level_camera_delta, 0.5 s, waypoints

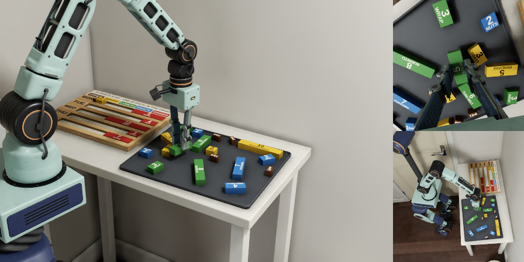R -36 781 1444, 0 100 0, -72 0 70, 25. Base. Camera 845, 1 46 89, 100 -1 0

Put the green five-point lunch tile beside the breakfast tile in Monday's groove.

R429480598500440501489 B500500500
